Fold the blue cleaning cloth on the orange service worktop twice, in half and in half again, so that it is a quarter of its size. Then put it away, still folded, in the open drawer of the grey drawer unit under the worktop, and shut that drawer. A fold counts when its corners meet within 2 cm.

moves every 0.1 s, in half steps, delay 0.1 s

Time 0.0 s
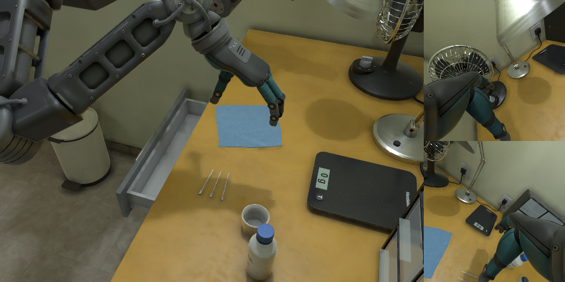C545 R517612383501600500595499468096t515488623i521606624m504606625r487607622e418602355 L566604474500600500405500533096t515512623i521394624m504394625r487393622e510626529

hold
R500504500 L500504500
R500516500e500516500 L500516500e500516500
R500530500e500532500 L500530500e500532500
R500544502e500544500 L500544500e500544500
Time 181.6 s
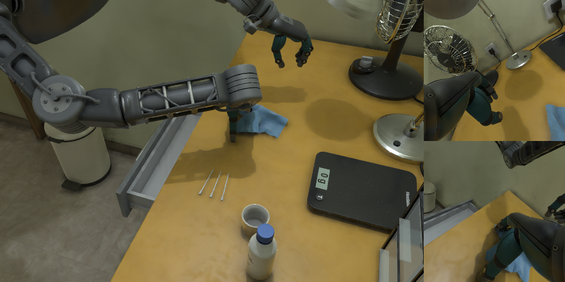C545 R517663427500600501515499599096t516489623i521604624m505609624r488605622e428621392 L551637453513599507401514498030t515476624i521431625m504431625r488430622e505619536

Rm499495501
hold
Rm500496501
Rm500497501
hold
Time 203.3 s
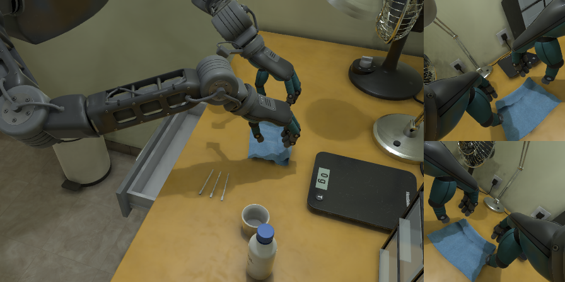C545 R535648400516598507599483503038t515520624i521573626m504573625r487574622e415619379 L540649428513598487408517534038t515480624i521427626m504427625r487426621e500628532

R494512507499506469500 L498510508492500471500
R497514505499504471500 L499514506492500473500
R499516506498502475500 L501516504492500473500
R501520502499502477500 L504520501493500478500
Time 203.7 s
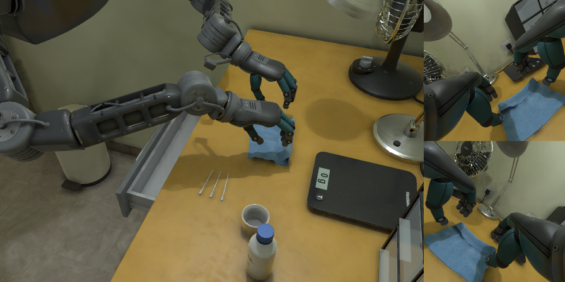C545 R535651401540592505592460499038t515520624i521573626m504573625r487574622e405628378 L540652429535592481414539532038t515480624i521427626m504427625r487426621e499633538

R504522499501500480500 L506522499494500480500
R507524497500500482500 L508522500494500482500
R507522497500500482500 L508522502493500484500
R504518501499500485500 L506518501495500488500
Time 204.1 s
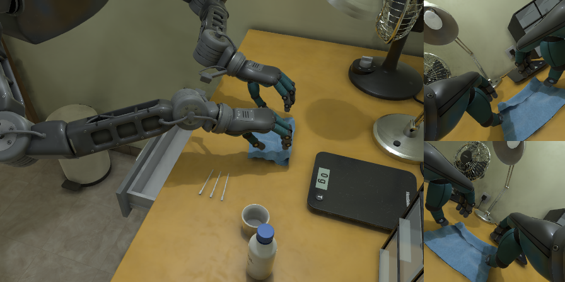C545 R537655401552585505585448499038t515520624i521573626m504573625r487574622e402635380 L541656429547585477421553530038t515480624i521427626m504427625r487426621e497636540

R502512499500500492500 L504512501496500491500
R502504499499500496500
L500500498
R500500500
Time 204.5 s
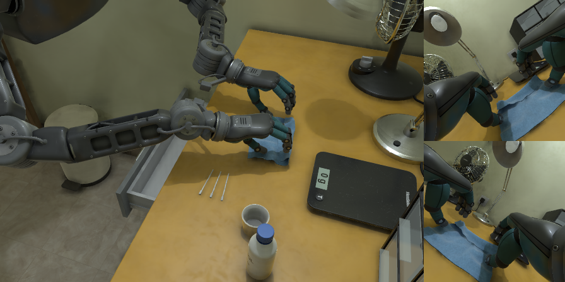C545 R537657401557582505582443499038t515520624i521573626m504573625r487574622e401637381 L542658429552582475423557529038t515480624i521427626m504427625r487426621e497637541

L500500500
hold
R506502501 L508502500e504492499
R510506502 L515506499
R514508503 L521508499
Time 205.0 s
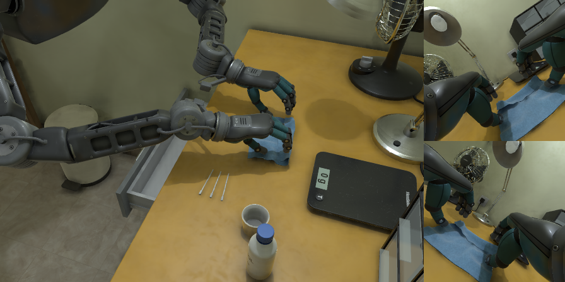C545 R537657401557582504582443499038t515520624i521573626m504573625r487574622e401637382 L543658429552582475423557529038t515480624i521427626m504427625r487426621e497636541

R512510503 L521510499500498500500
R508510502 L521506497
R502508500 L522502495
R500506500 L521498497
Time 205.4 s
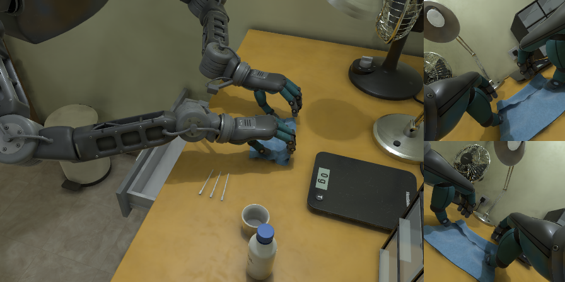C545 R540659401557582505582443499037t515521624i521573626m504573625r487574622e403637383 L548660429552582475423557528038t515480624i521427626m504427625r487426621e497636540

L519494498
L519490496
Rt500497501 L521488497
L519490496
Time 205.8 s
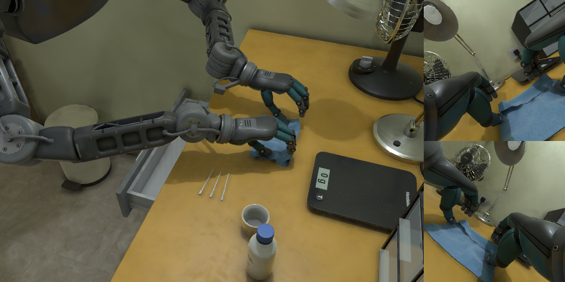C545 R540659401557582505582443499036t515522624i521573626m504573625r487574622e403637383 L551659428552582475423557528038t515480624i521427626m504427625r487426621e498635539

L515494497
Rt499496501 L507496497
Rt499496500 L502498500
Rt499495500
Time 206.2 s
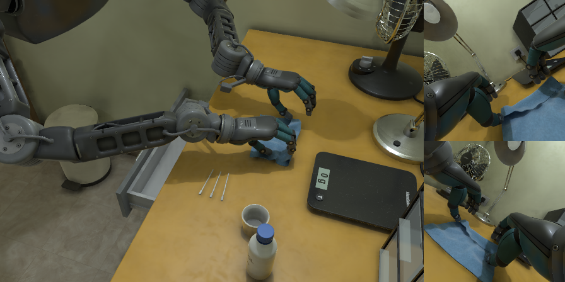C545 R540659401557582505582443499036t515522625i521573626m504573625r487574622e403637383 L555657427552582475423557528038t515480624i521427626m504427625r487426621e498634538

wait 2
Rt500495501
hold
Rt500494501 L498502500
hold
Rt499494500
hold
Rt499494500
R498504501t500502500i500494500m500495500r500495500 L498498501t500495500i500507500m500505500r500505500
R498500500t500503500 L494498501501500502500
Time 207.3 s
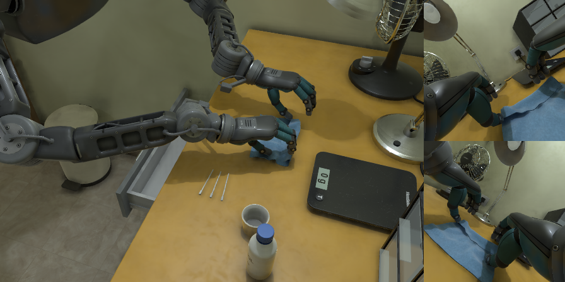C545 R540659401558582505582442499037t515521624i521573626m504573625r487574622e403637383 L555657427552582475423558528038t515480624i521427626m504427625r487426621e498634538

R500492500501498502500t500503500i500494500m500495500r500495500 L491496502503500507500t500495500i500507500m500505500r500505500
R504480499501498506500t500503500i500496500m500496500r500496500 L492490500504502511500t500496500m500504500r500504500
R509474496501498515500t500503500r500497500 L496484501504502517500i500504499m500501500r500508500e512482501
R512474495502496525500t500504500e536438478 L500482500507504522500t500490498i500508498m500503499r500508500
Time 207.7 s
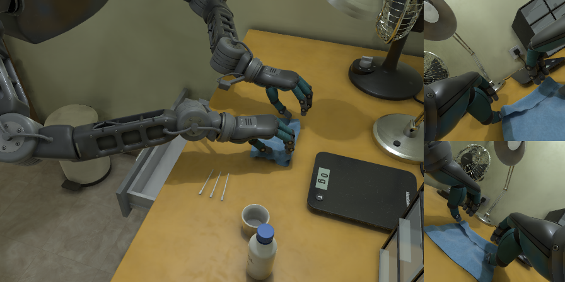C545 R540657401556583505583444500028t515524624i521566626m504567625r487568622e404635382 L553656428548584476421554529025t515474624i521434626m504433625r487432621e498633538

R514478491502496533500t500501500i500497500r500493500e545428484 L504482499510506527500t500499500i500499500m500501500r501500500
R515480489500496535500t500507498i500494498m500497499r500492500 L507486496511506531500r500496500
R515486495500496537500t500502500i500501500m500499500r500501500 L509490496511502533500r500496500
R515492497501498539500 L509496498513502534500
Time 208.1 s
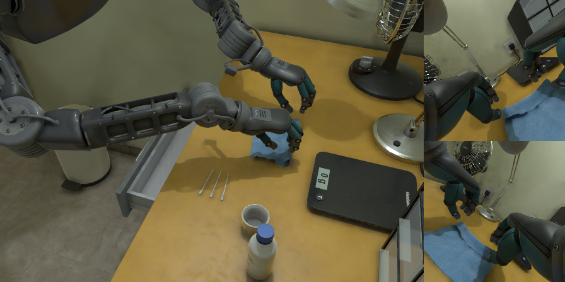C545 R542653400537593507593463501021t515528624i521562625m504565625r487561622e412623379 L553653427531593480414536535020t515470624i521436625m504434625r488436621e501628536

R515494495501500539500t500498501m500501500 L511498496513502534500
R516498493500500537500m500501500 L511500496513500534500
R514500495497500530500 L509500496512500529500
R509500498499500522500 L507500497509500521500
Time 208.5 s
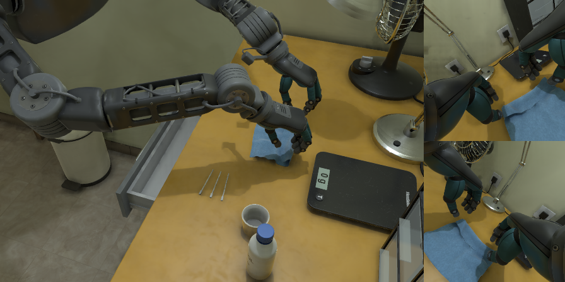C545 R544652399511599508599489502022t515528624i521565626m504565625r487566622e425614385 L554653427508599489408511538022t515472624i521435626m504434625r487434621e502622529

R504500499499500512500 L502500499505500512500
R500500498 L500502500
hold
hold
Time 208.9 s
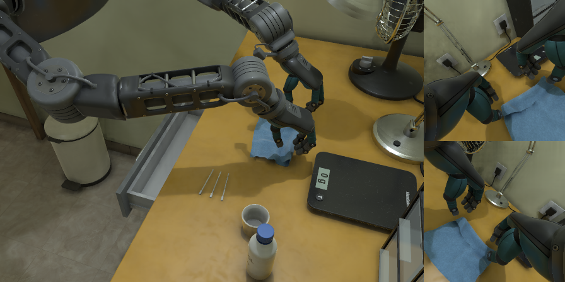C545 R545652399500600507600500503022t515528624i521565626m504565625r487566622e431610390 L555653427497600494407500538022t515472624i521435626m504434625r487434621e502620525

hold
hold
R502504499500504500500 L502504499500502500500
R505510497500508498500 L503510497498504500500
R505516497500512498500 L504516493499504498500
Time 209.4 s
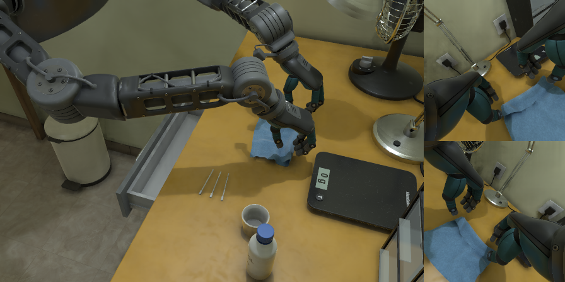C545 R545653398500600507600500501022t515528624i521565626m504565625r487566622e431610390 L555654427497600494408500539022t515472624i521435626m504434625r487434621e502620525

R505520497501514496500 L504520493499506496500
R505524497499512498500 L502524492
R503526497499508498500 L503526497
R502526500 L500526498
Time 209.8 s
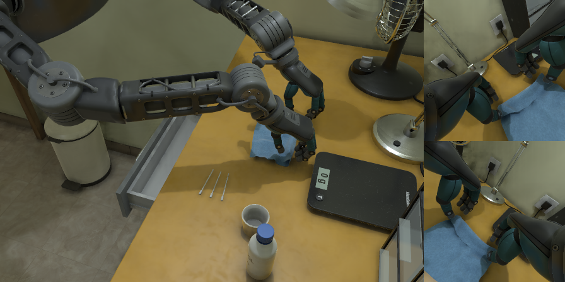C545 R547658398503600507600497492022t515528624i521565626m504565625r487566622e430613390 L555659425499600493409502542022t515472624i521435626m504434625r487434621e501622524

R500526500 L500526500
R500522500 L500522500
R500516500 L502516500
hold
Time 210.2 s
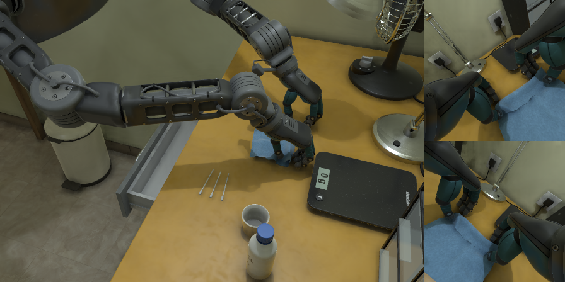C545 R547662397504600507600497491022t515528624i521565626m504565625r487566622e430614391 L556663425499600493409502542022t515472624i521435626m504434625r487434621e500623524

hold
hold
R498494500
R500488500
R504488499
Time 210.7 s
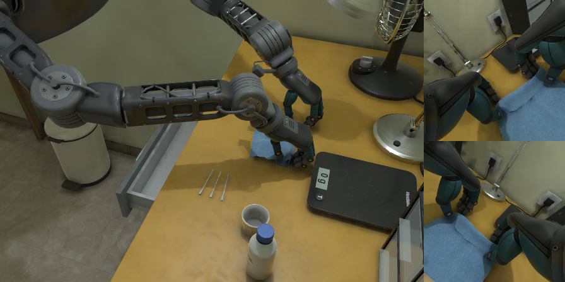C545 R547661397503600507600497491022t515528624i521565626m504565625r487566622e430614391 L556663425499600493409502542022t515472624i521435626m504434625r487434621e500623524

R509496498 Lt499500500
R509508498
R504516499
R500514500
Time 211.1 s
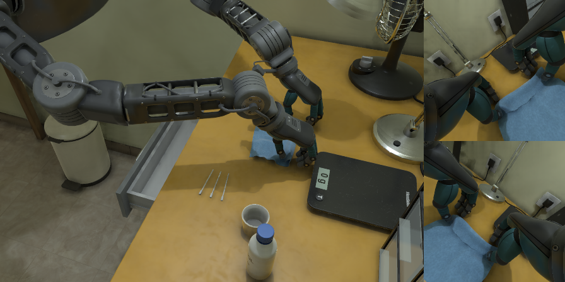C545 R548661397504600507600497491022t515528624i521565626m504565625r487566622e431614392 L556663425499600493409502542022t515472624i521435626m504434625r487434621e500623524

hold
hold
Rt500505500i500494500m500495500r500495500 Lt500495500i500506500m500505500r500505500
L500504500
Ri500493499m500495500r500494500 Li500506500m500505500r500505500
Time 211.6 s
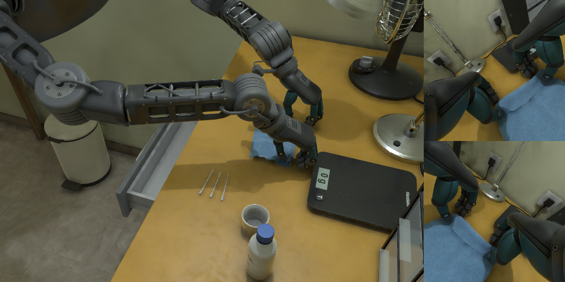C545 R548662397504600507600497491021t515529624i521564626m504564625r487565622e432614393 L556663425499600493409502542020t515471624i521436626m504435625r487435621e500623524

Rt500504500i500493499m500495500r500494500 Lt500496500i500506500m500505500r500505500
Rm500495500r500494500 Lt500496500i500506500m500505500r500505500
Rt500503500i500496500m500495500r500494500 L498502501t500496500i500507499m500505499r500505500
Rt500504500i500496500m500495500r500494500 Lt500496500i500507499m500505500r500505500
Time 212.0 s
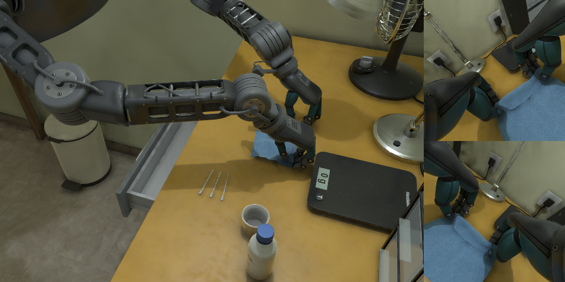C545 R548662397504600507600497491007t515534624i521555625m504557625r487557622e432614393 L556663425499600493409502542007t515465624i521444626m504442626r487442622e500623524

Ri500496500m500495500r500494500 Lt500496500i500506499m500505500r500505500
Rt500504500i500495500m500495500r500494500 Lt500495500i500506499m500505500r500505500
Rt500505500i500495500m500494500 Lt500494500m500505500r500505500
Rt500506500i500495499m500495500 Lt500498500i499504499m500506500r500505500
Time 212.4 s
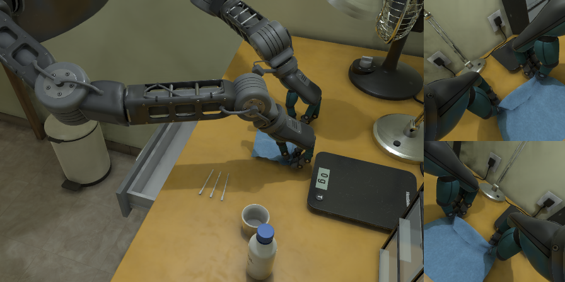C545 R548662397504600507600497491000t515537625i522552626m504551626r487549622e432614393 L556663425499600493409502542001t515464625i522448626m504448626r487449622e500623524

Rt500503499i499497499m500498499 Lt501491498i499506498m500503499
Rt500509497i499494498m500497498 Lt501486496i499509497m500504498
Rt501514495i499491496m501495497 Lt501483495i499511496m500504497
Rt501515495i499490496
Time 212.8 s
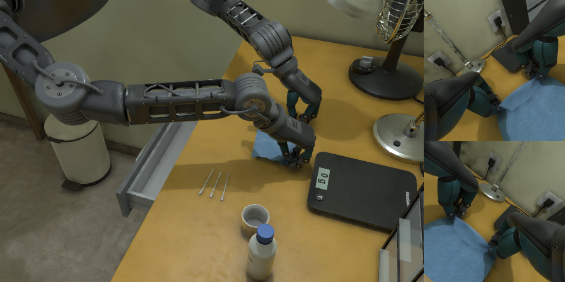C545 R548662397504600507600497492000t515537625i521551626m504549626r487547622e432614393 L556663425499600493409502542000t515463626i522448626m504451626r487453622e500623524

hold
hold
R496502499e499494494 L500500502
R496496499 L498494501500502498500
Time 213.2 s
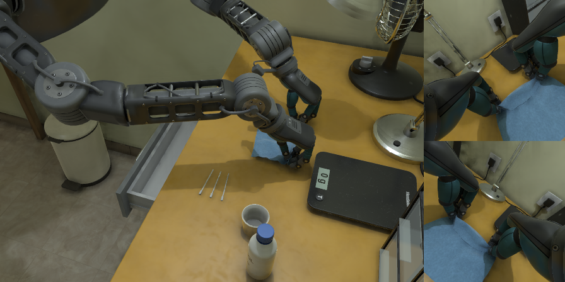C545 R548662397504600507600497491000t515537625i522550626m505549626r487547622e432614393 L556663425499600493409502542000t514462625i522448626m504454624r487453622e500623524

R494486499500502498500 L495486503499502498500t502485495e507494512
R492476500499502494500 L493478503497500495500
R489472502499500487500 L491470504495500488500
R485472501498500483500 L483470504492500484500
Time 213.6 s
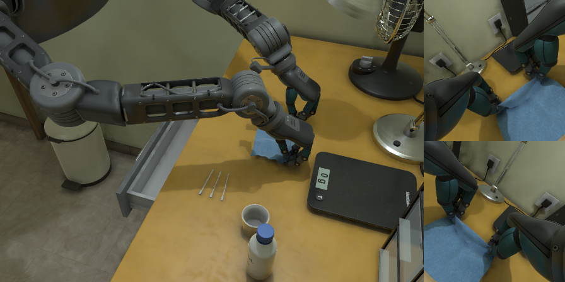C545 R547658397507600506599494491000t515537625i522550626m505549626r487547622e428613388 L555660425502600491409505542000t514461625i522449626m504454624r487453622e501623527

R479476503499500479500 L478476507490500481500
R474480506499500479500 L475482509491500479500
R472486506499500479500 L473484508492500480500
R472488506499500479500 L469490509492500482500
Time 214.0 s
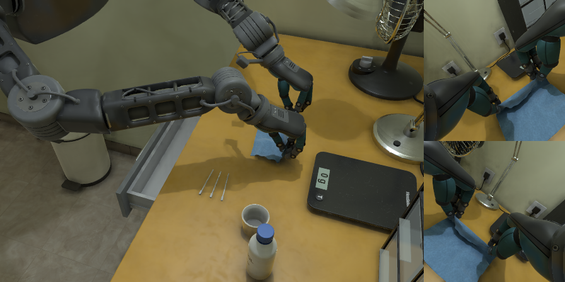C545 R543653398521598505597480491000t515537625i522550626m505549626r487547622e419617381 L551655427516597485411521541000t514461625i522449626m504454624r487453622e502626534

R476494507500500484500 L474492506493500486500
R482496506498500489500 L482496506496500491500
R491498502
R498500500500498498500
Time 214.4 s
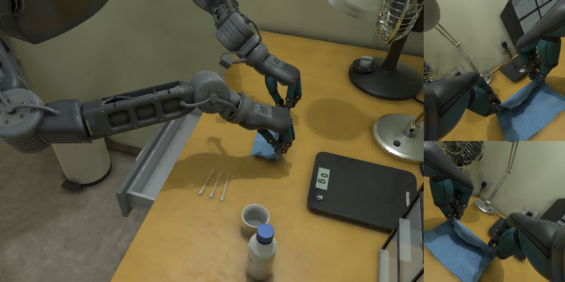C545 R539652399531595504595469491000t515537625i522550626m505549626r487547622e412619377 L546653428525595481414531540000t514461625i522449626m504454624r487453622e501629538

R500500500 L500500500500500500500
R500500500500500500500
hold
hold
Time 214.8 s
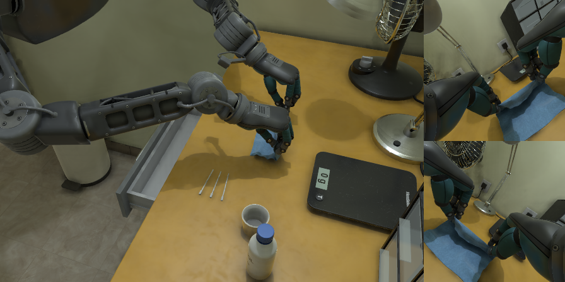C545 R539652399531595504595469491000t515537625i522550626m505549626r487547622e412619377 L546653428525595480414531540000t514461625i522449626m504454624r487453622e501629538

hold
hold
hold
L502500500
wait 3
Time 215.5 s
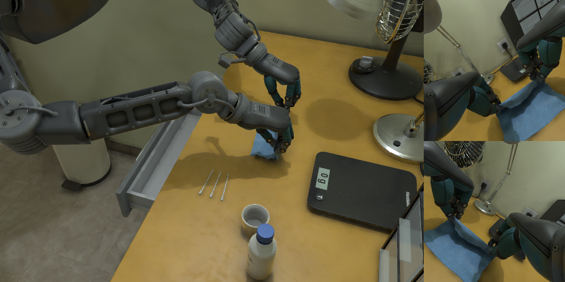C545 R539652399531595504595469491000t515537625i522550626m505549626r487547622e412619377 L546653428525595480414531540000t514461625i522449626m504454624r487453622e501629538

R493504503500502500500 L498504501500502500500
R487506503500506500500 L493508504500506500500
R480512506500508500500 L486514507500508500500
R475516509501508502500 L484516508501510502500
R478520507501506506500 L486520507503506505500
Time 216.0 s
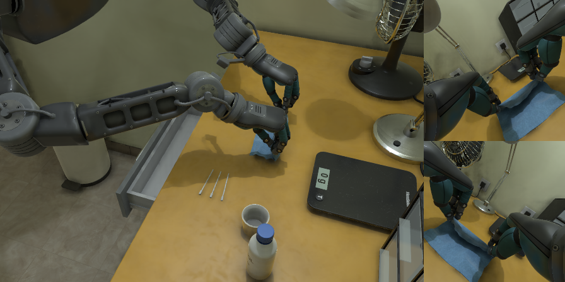C545 R537653400532595503594469488000t515537625i522550626m505549626r487547622e410621377 L545654428524595480415531543000t514461625i522449626m504454624r487453622e501629540

R485520505500504508500 L488520505504504507500
R489518504502502509500 L493518503504500507500
R491514504502500509500 L495514503503500507500
R496508501
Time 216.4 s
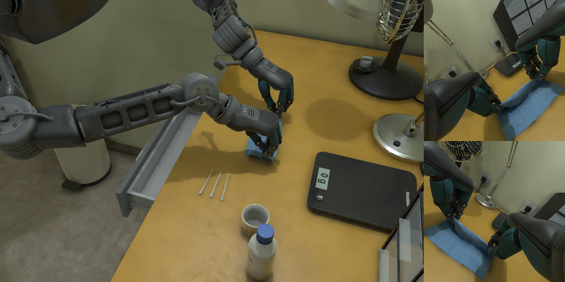C545 R533657401527596503595474485000t515537625i522550626m505549626r487547622e409622377 L542658430520596481415526547000t514461625i522449626m504454624r487453622e501631541

hold
hold
hold
R499494498499498498500 L500494500500498498500e504492501
R499486498499496494500 L500486500499496496500
